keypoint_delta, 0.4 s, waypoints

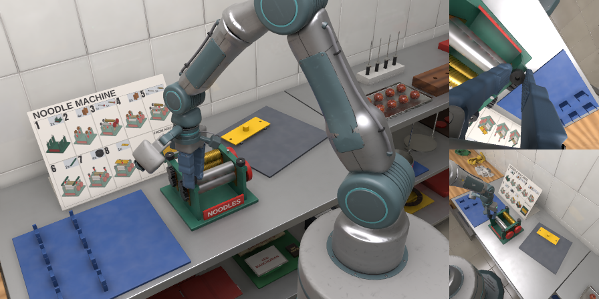R -133 783 978, -4 100 -7, -48 -8 -87, 23. Base. Camera 928, -3 57 82, 100 5 0

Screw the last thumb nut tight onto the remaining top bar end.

R500499502486499478488502547 B500500500
